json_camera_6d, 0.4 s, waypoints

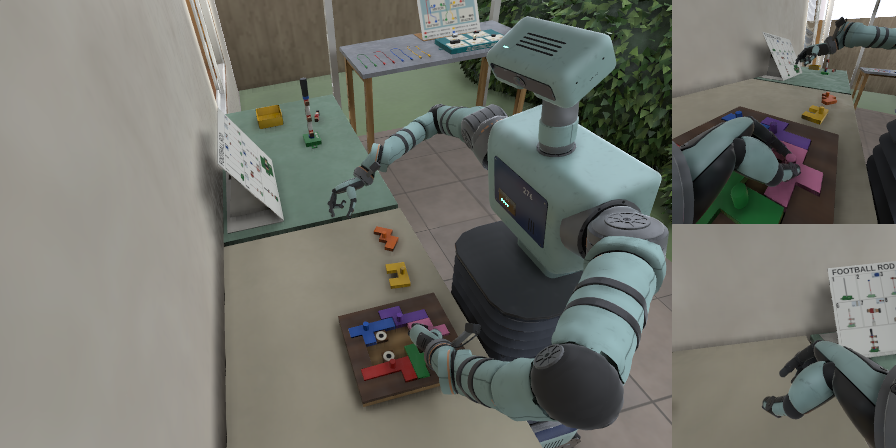R 14 -29 1154, -10 98 -16, -97 -6 22, 20, tips 13 17 105, 13 62 105, 5 36 63. L 220 246 930, 44 8 89, 85 27 -45, 3, tips 13 -29 105, 13 -51 105, 5 -38 53. Base. Camera 848, -10 -76 -64
{"right": {"position": [0.014, -0.029, 1.154], "rotation": [-0.206, -0.176, -0.963, -0.973, -0.063, 0.220], "gripper": 0.020, "thumb": [0.013, 0.017, 0.105], "index": [0.013, 0.062, 0.105], "middle": [0.005, 0.036, 0.063]}, "left": {"position": [0.220, 0.246, 0.930], "rotation": [0.279, -0.959, -0.048, 0.851, 0.270, -0.450], "gripper": 0.003, "thumb": [0.013, -0.029, 0.105], "index": [0.013, -0.051, 0.105], "middle": [0.005, -0.038, 0.053]}, "base": [0.000, 0.000, 0.000]}

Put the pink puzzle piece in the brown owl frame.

{"right": {"position": [0.014, -0.029, 1.153], "rotation": [-0.204, -0.174, -0.963, -0.974, -0.059, 0.217], "gripper": 0.020, "thumb": [0.013, 0.016, 0.104], "index": [0.013, 0.062, 0.105], "middle": [0.005, 0.036, 0.062]}, "left": {"position": [0.216, 0.226, 0.919], "rotation": [0.279, -0.959, -0.048, 0.851, 0.270, -0.451], "gripper": 0.007, "thumb": [0.013, -0.026, 0.105], "index": [0.013, -0.053, 0.105], "middle": [0.005, -0.038, 0.053]}, "base": [0.001, 0.000, 0.001]}
